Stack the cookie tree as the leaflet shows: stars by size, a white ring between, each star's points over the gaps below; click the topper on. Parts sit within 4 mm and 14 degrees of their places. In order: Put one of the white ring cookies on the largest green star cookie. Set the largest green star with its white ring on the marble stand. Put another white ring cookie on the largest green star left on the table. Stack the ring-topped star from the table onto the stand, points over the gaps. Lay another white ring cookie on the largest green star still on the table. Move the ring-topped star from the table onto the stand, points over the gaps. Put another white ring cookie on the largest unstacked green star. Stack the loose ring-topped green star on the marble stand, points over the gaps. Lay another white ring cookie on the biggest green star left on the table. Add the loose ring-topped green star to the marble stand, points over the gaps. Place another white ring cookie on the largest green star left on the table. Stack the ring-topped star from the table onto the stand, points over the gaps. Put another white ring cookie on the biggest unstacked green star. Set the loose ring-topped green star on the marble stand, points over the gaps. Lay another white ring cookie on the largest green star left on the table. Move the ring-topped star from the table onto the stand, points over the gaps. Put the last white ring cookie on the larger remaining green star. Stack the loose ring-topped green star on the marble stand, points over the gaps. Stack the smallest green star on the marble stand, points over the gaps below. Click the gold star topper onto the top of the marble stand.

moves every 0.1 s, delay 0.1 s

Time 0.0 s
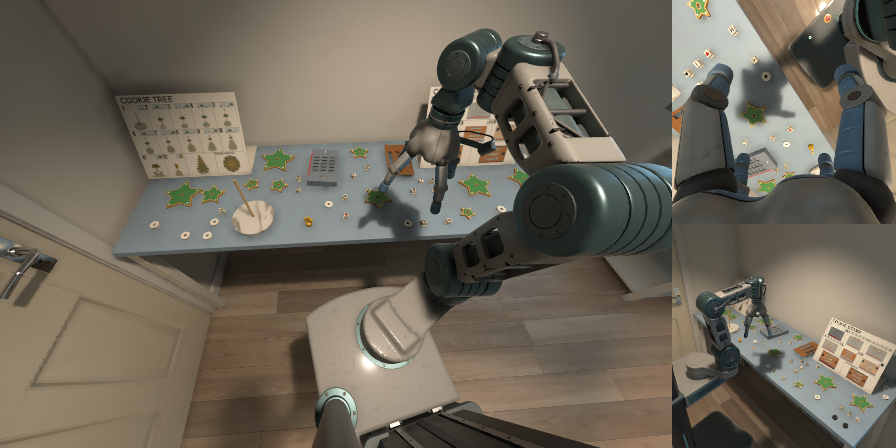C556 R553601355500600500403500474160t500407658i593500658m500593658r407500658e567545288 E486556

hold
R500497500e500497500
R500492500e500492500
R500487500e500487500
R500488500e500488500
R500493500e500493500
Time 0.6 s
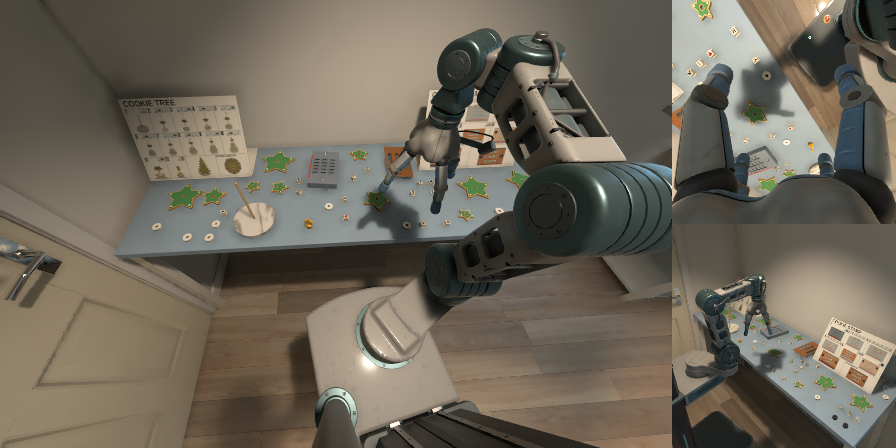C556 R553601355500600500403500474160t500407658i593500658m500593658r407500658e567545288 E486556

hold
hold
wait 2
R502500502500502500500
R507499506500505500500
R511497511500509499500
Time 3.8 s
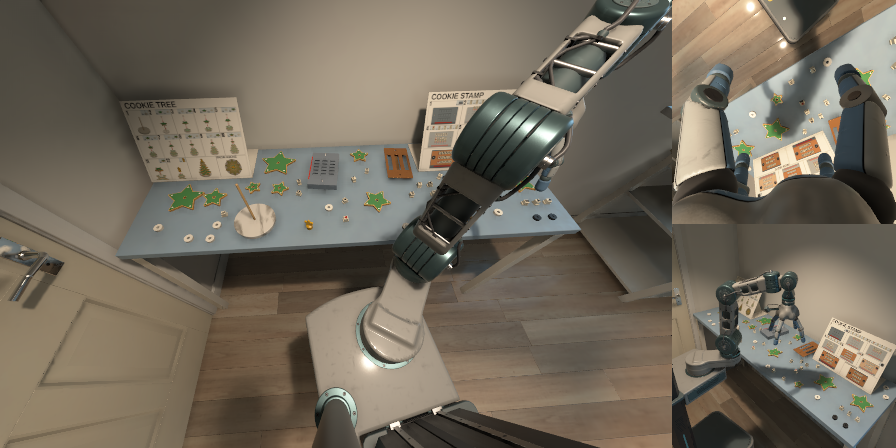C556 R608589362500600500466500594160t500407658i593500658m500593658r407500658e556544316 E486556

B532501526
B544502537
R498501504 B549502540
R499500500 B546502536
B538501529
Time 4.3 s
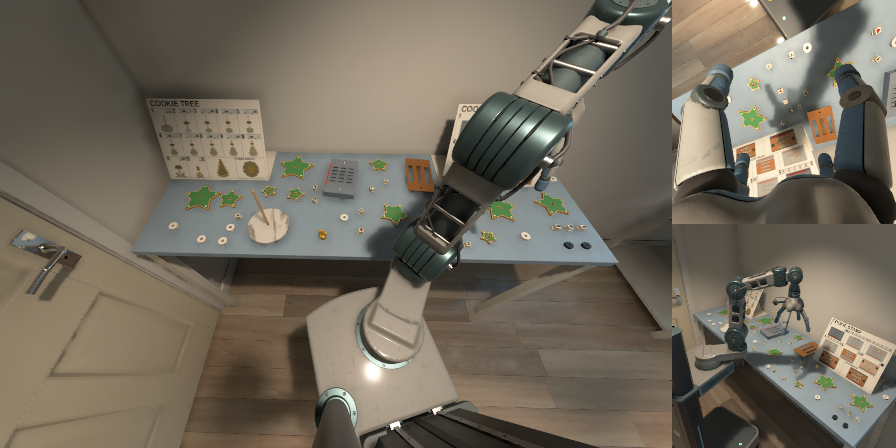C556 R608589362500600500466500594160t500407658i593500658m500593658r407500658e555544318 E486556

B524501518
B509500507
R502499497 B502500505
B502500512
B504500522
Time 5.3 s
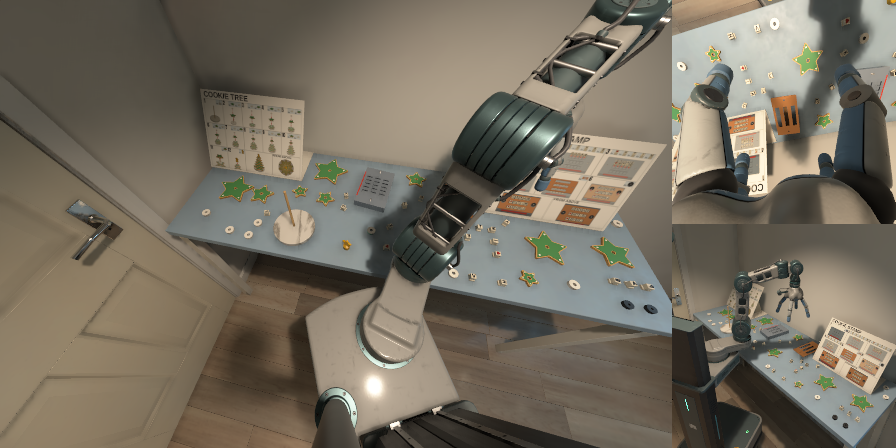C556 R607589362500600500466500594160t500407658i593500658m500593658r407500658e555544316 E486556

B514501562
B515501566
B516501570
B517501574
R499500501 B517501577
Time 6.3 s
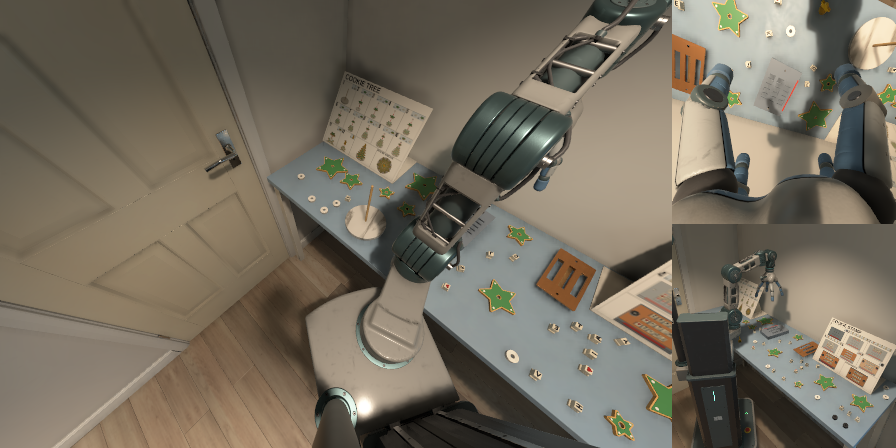C556 R607589362500600500466500594160t500407658i593500658m500593658r407500658e554544317 E486556

B517502573
B516502570
B515502566
B514501561
B512501556
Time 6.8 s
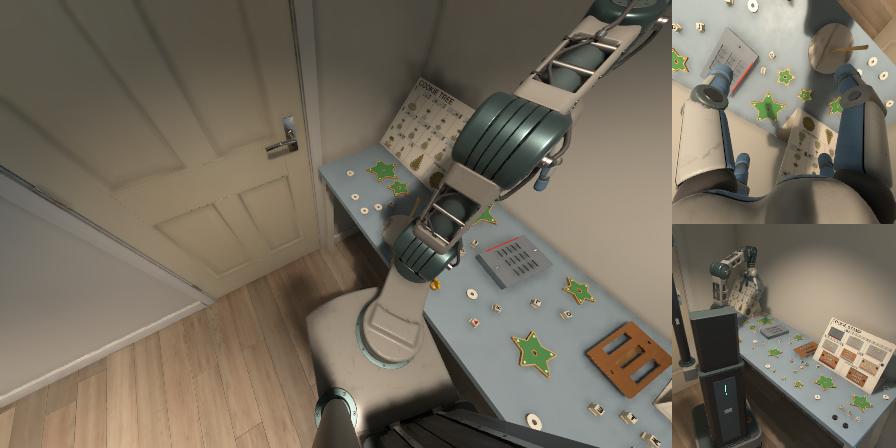C556 R607589362500600500466500594160t500407658i593500658m500593658r407500658e555544317 E486556

B511501551
R501500499 B510501545
B508501537
B506501529
B504501522
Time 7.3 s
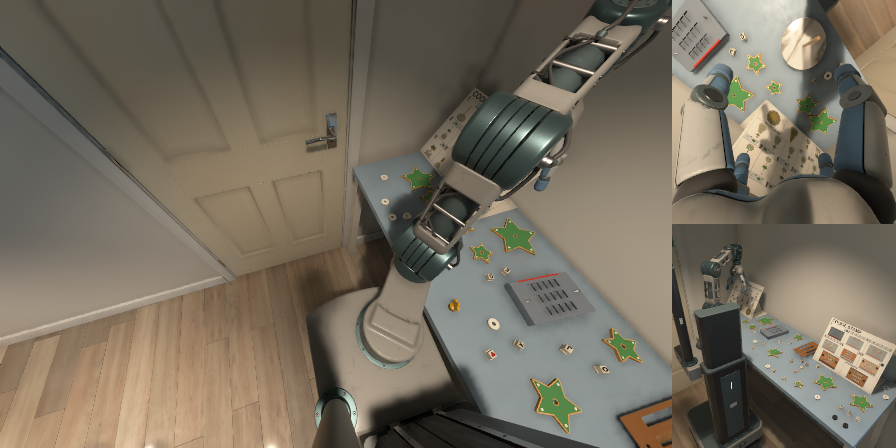C556 R608590362500600500466500594160t500407658i593500658m500593658r407500658e556544316 E486556

R500499499 B503501514
R501500499 B501501507
hold
hold
hold
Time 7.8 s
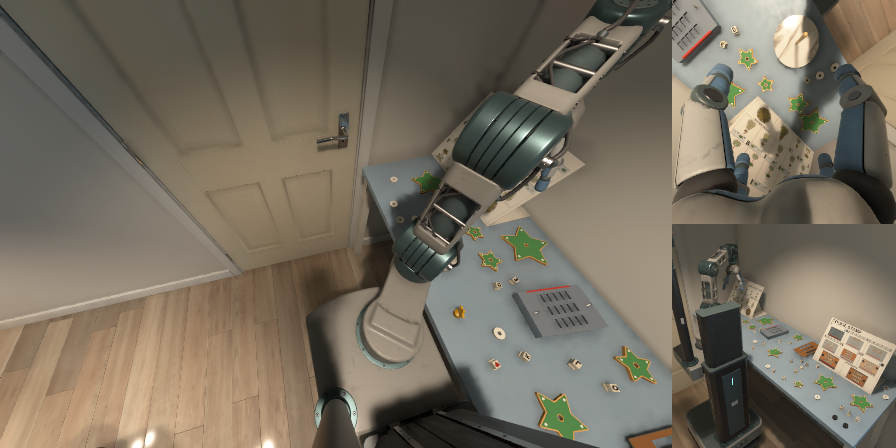C556 R608589362500600500466500594160t500407658i593500658m500593658r407500658e556544316 E486556

hold
hold
B500500500 E499500
E486499
E460496
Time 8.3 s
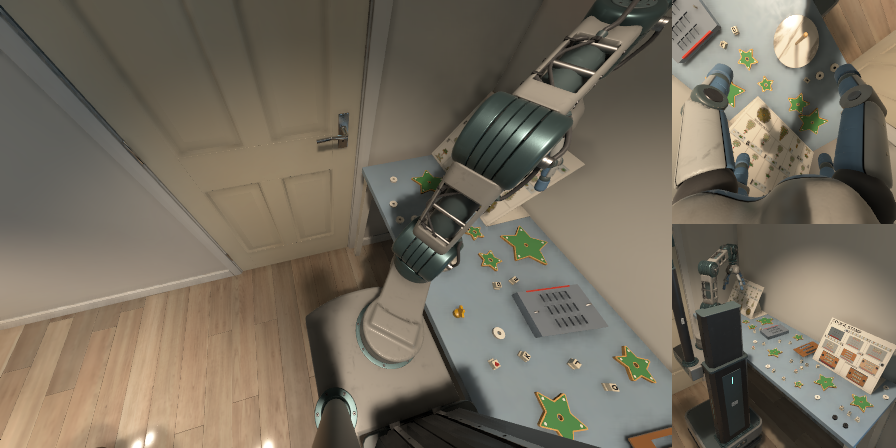C556 R606590363500600500465500594160t500407658i593500658m500593658r407500658e555544316 E485556

E428493
E397489
E373487
E361486
E361486
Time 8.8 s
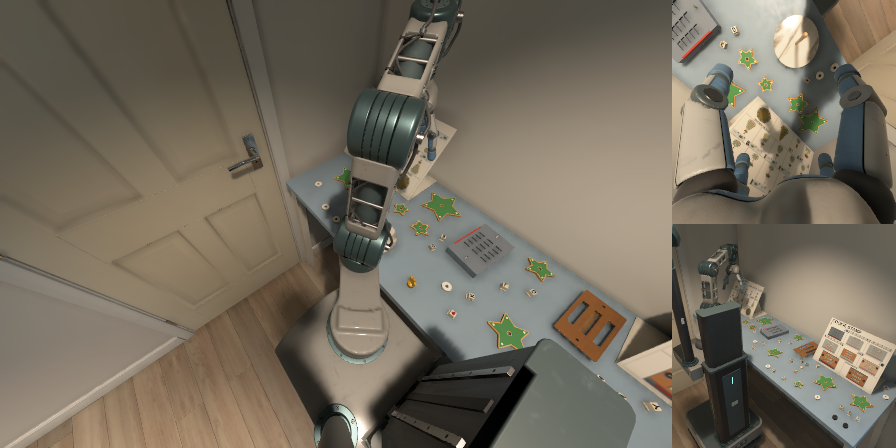C553 R522590398500600500421500561160t500407658i593500658m500593658r407500658e504545331 E453553

E374488
E398490
E432493
hold
hold
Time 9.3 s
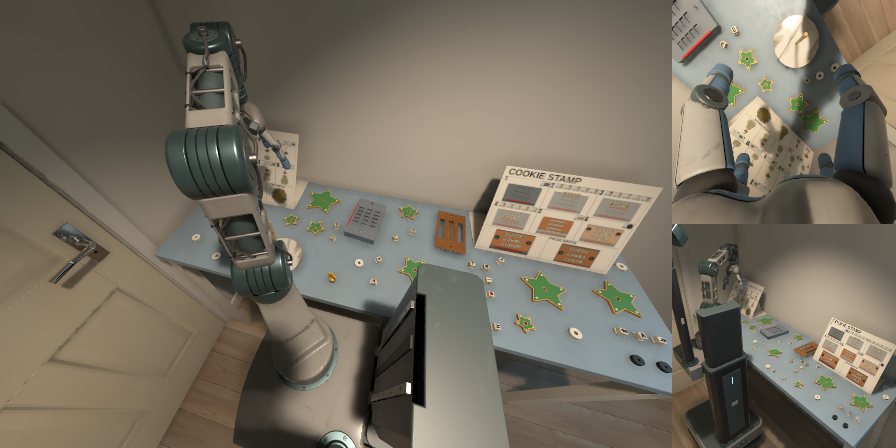C550 R438591386500600500401500513160t500407658i593500658m500593658r407500658e455546319 E423550

hold
hold
hold
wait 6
R497505497t500511500i490500500m500490500r510500500
R494510494t500512500i488500500m500488500r512500500
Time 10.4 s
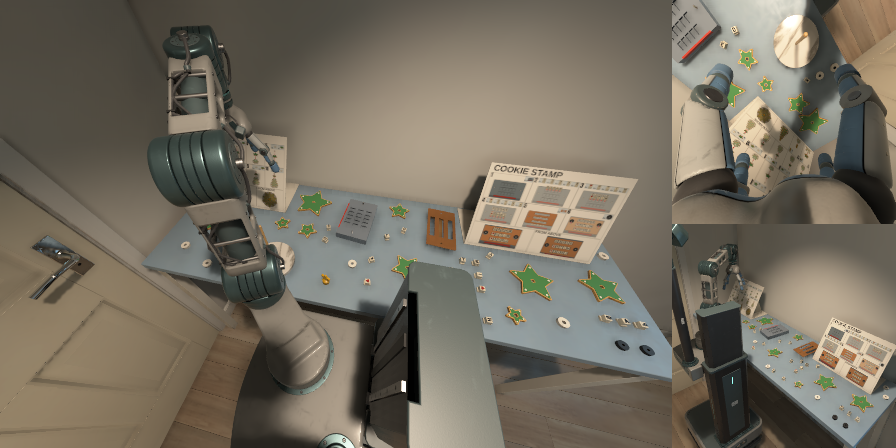C549 R435592384500600500401500512160t500409658i592500658m500592658r408500658e454546317 E422550

R492513492t500511500i489500500m500489500r511500500
R492516492t500510499i490500499m500490499r510500499
R490519490t500511500i489500500m500489500r511500500
R488521488t500511500i489500500m500489500r511500500
R487523487500501500500t500512500i489500500m500489500r511500500
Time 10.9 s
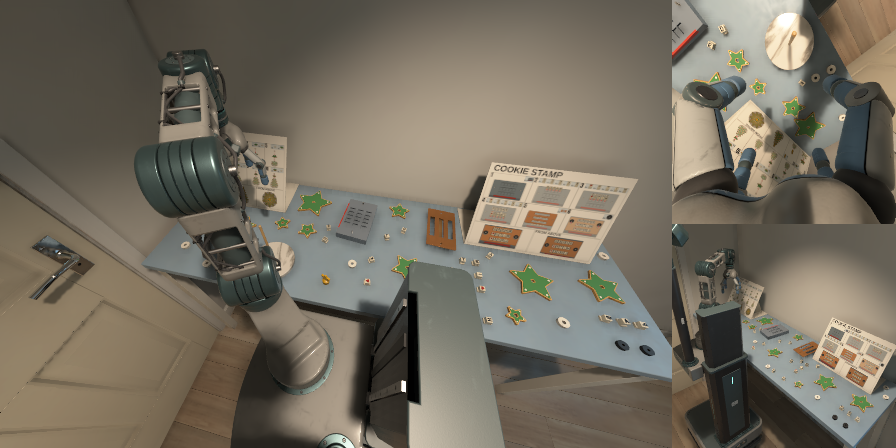C549 R430602379500600500401500512126t500428658i574500658m500574658r426500658e453546311 E422550

R487524487500503500500t500511500i489500500m500489500r511500500
R486524487500504500500t500511500i489500500m500489500r511500500
R486524486500505500500t500512500i489500500m500489500r511500500
R487523486500508500500t500512500i489500500m500489500r511500500
R488523487500510500500t500512500i489500500m500489500r511500500
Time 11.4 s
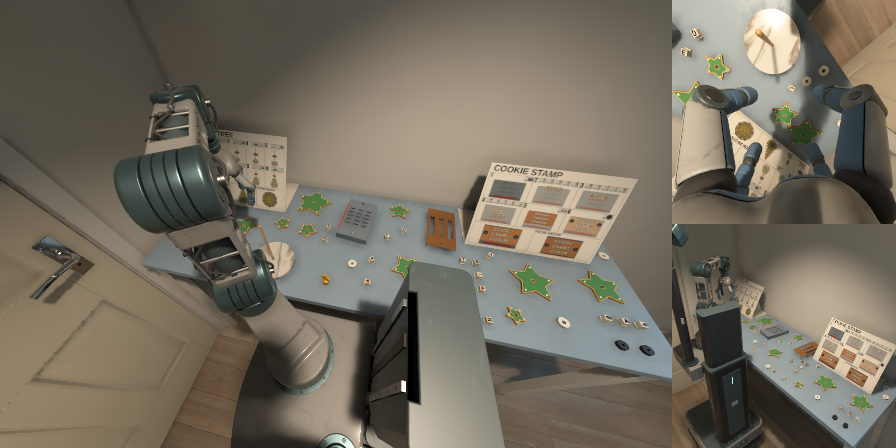C549 R422615372500600500402500521093t500446658i558500658m500558658r442500658e451546306 E422550

R488522488500511500500t500512500i488500500m500488500r512500500
R488521488500511500500t500511500i488500500m500488500r512500500
R488521488501511500500t500506500i488500500m500488500r512500500
R488521489501511500500t500504500i494500500m500494500r506500500
R489520489500511500500i498500499m500498499r502500499
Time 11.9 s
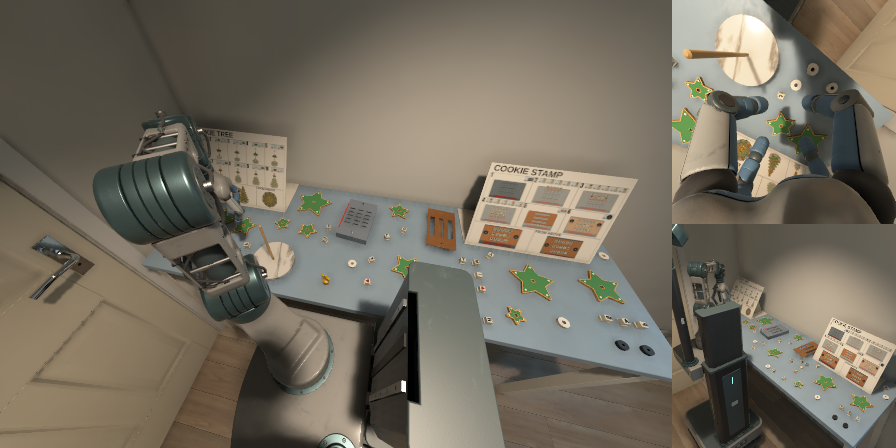C549 R416627365500600500409500541064t500459658i542500658m500542658r458500658e448546303 E422550

R489519489500511501500t500506499i493500498m500493498r507500498
R489519489500510501500t500501500i497500500m500497500r503500500
R490519489500510500500t500499500i498500500
R490519490500511500500
R489519489500511500500
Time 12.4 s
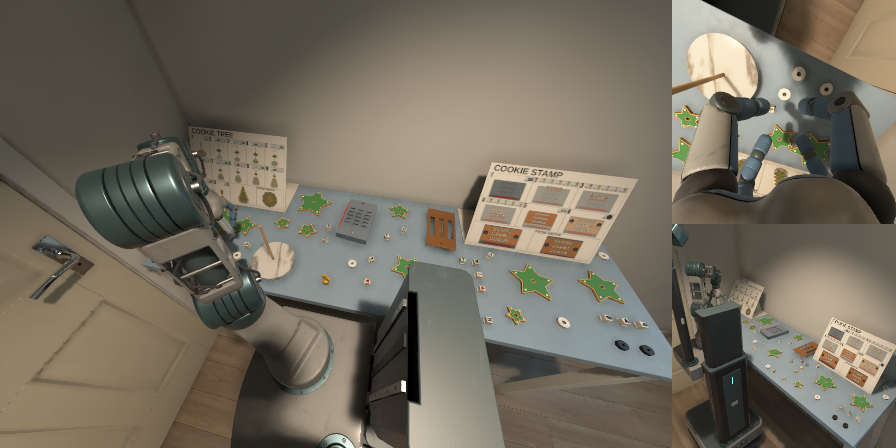C549 R410638359500600500419500559059t500461658i539500657m500539658r461500658e444546302 E422550

R489520489500511500500
R488521489500511500500
R488521489500511500500
R489521488500510500500
R489522489500510501500
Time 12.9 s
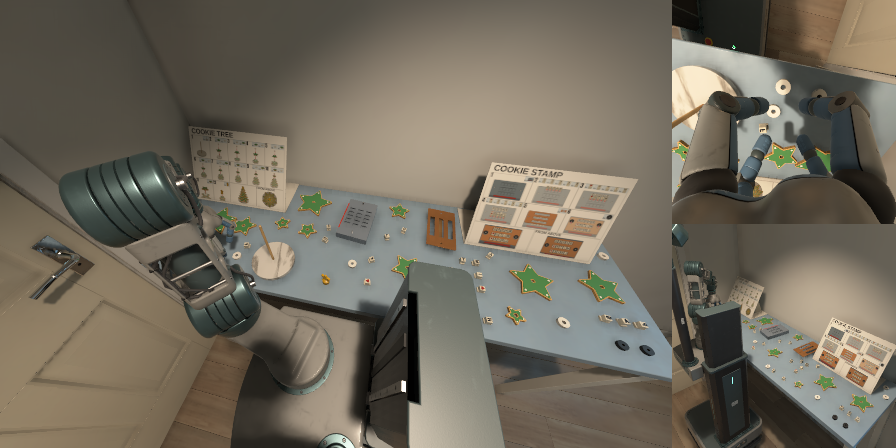C549 R404649353501600500433501574060t500460658i539500657m500539658r461500658e438546303 E422550

R490523490500510501500
R492521491500508500500
R493518493501506500500
R496516496501504500500
R498514498500502500500
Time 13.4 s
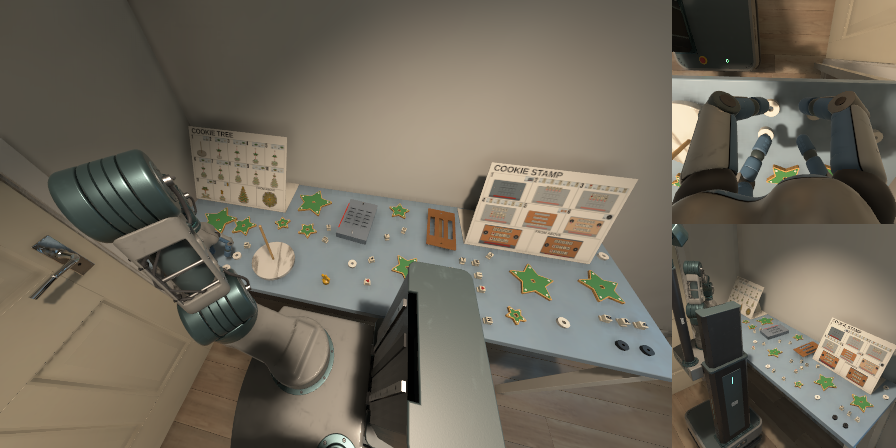C549 R400661349501600500444500583060t500460658i539500657m500539658r461500658e432548306 E422550

R498508499500501501500
R499502499
R500499499500500500500
hold
hold
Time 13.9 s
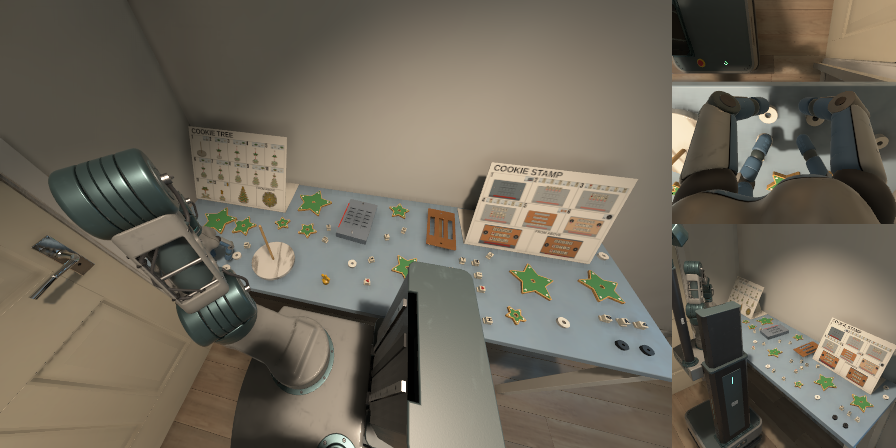C549 R399663348500600500445500584060t500460658i539500657m500539658r461500658e431548307 E422550

R501508501
R502516502
R501515501
R500510500t500504500i496500500m500496500r504500500
R500508499t500504499i495500499m500494498r506500498
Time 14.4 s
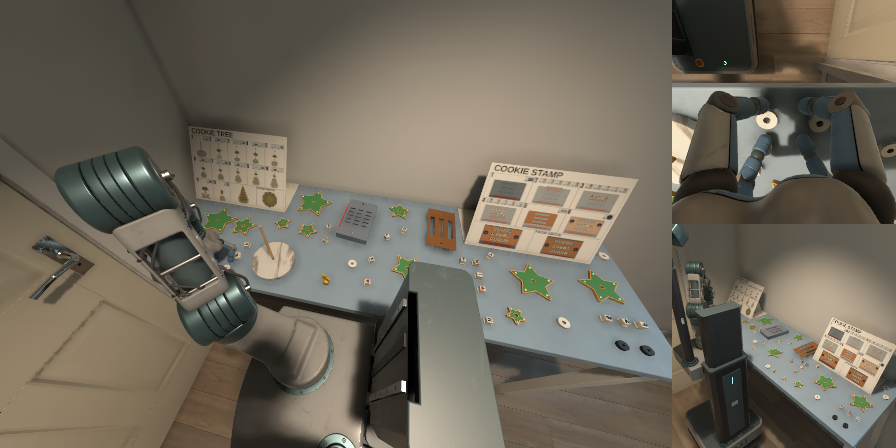C549 R399668349500600500445500584060t500460658i539500657m500539658r461500658e429549310 E422550

R500507500t500504500i497500500m500497500r503500500
R500504500t500503499i497500499m500495499r505500499
Rt500506499i493500498m500492498r508500498
Ri493500498
Ri494500498m500492498r506500498
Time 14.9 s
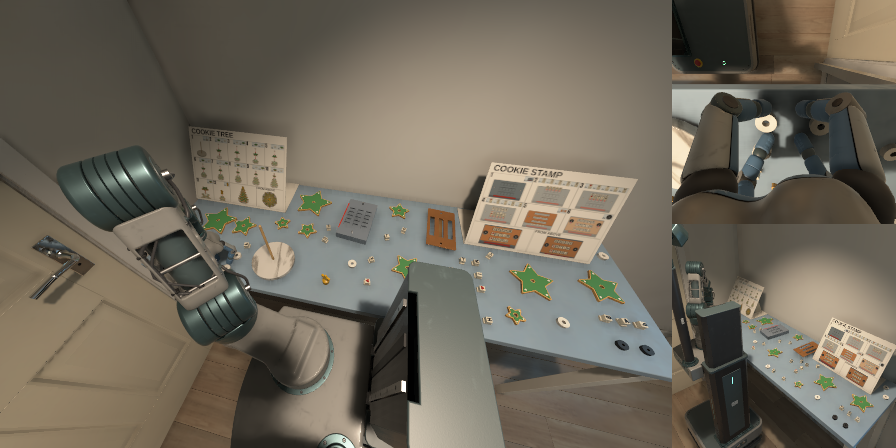C549 R399669349500600500445501584045t500466656i531500656m500531656r470500656e428550312 E422550

Rt500504499i496500499r504500499
Rm500497499
Ri498500500m500498500
Rt500504500
R499501502t500503500i500500501m500500501r501500500
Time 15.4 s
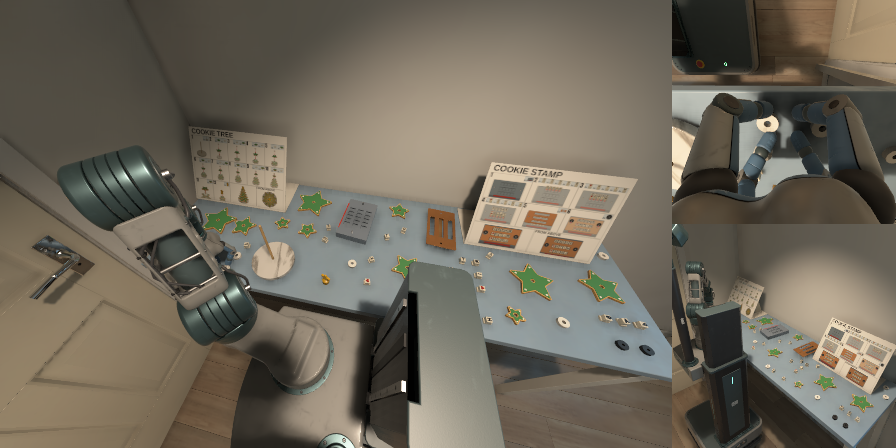C549 R399670348501600499445501583039t500467656i527500655m500526655r472500655e428550312 E422550

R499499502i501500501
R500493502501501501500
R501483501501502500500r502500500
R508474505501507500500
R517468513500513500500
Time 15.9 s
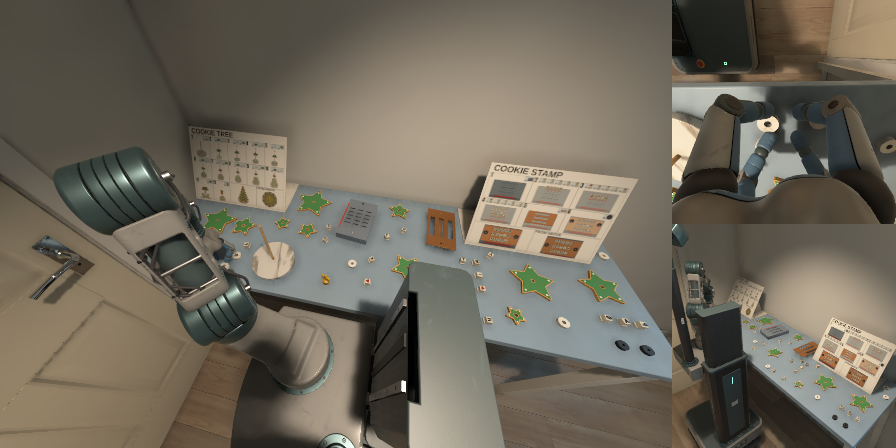C549 R401663350500600501449500586038t500469656i528500656m500526656r472500656e432548308 E422550

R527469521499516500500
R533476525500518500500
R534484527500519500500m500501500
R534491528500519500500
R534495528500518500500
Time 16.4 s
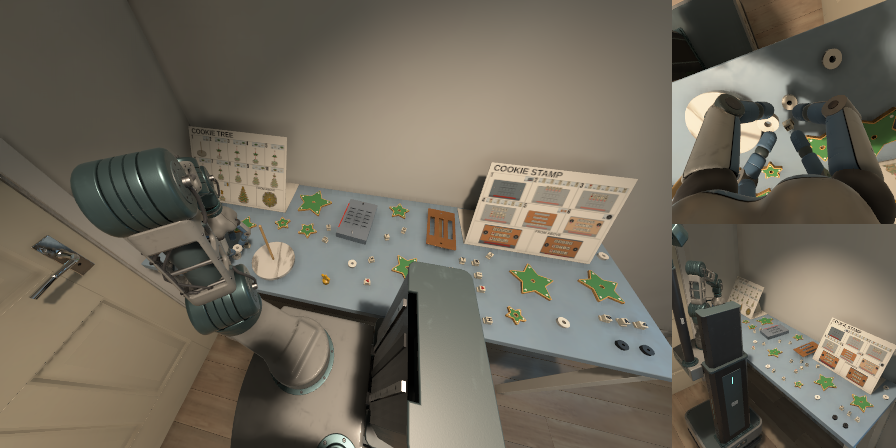C549 R416651362500600500477500597039t500469656i528500656m500527656r472500656e440546306 E422550

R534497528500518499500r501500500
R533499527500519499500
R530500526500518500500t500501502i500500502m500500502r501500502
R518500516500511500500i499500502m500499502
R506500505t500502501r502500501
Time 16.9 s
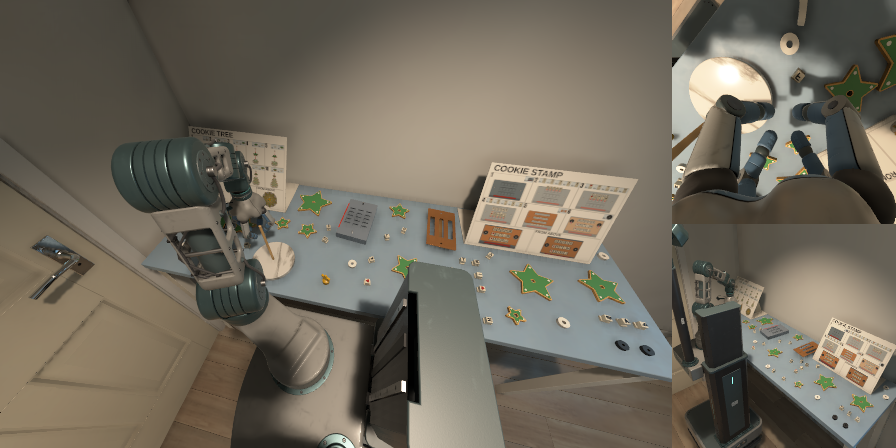C550 R433651376500600499511501599038t500471658i528500657m500527657r473500657e444547316 E422550

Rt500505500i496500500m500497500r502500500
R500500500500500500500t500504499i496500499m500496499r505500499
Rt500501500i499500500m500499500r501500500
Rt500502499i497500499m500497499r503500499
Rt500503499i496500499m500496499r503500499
